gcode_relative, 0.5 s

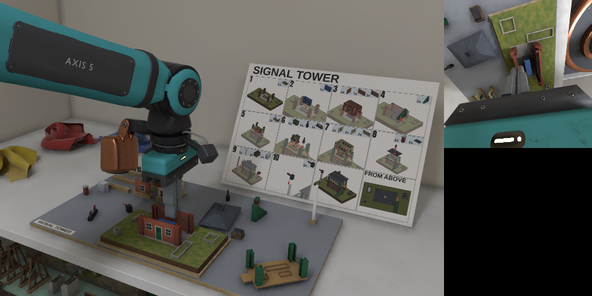R 568 -196 63, 1 0 -100, -99 16 -1, 2. Camera -62 -475 450, 89 27 -36, 29 -96 2

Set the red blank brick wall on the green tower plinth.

G91 G1 X-0.6 Y-0.6 Z0.3 A-0.1 B0.1 C0.0 S11.7
